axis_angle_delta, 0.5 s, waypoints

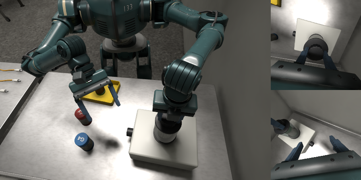R 556 -23 283, 54 31 -78, 51 -86 0, 91. L 581 189 256, -1 -1 -100, 19 98 -1, 48. Base. Camera 788 102 711, -58 -4 -81, 1 100 -6

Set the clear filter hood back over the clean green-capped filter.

right position: 0.0 0.0 0.0
left position: 0.1 0.2 -0.2; rotation: 0.04 0.00 1.00 15.0; gripper: 5.8
base: 0.0 0.0 0.0
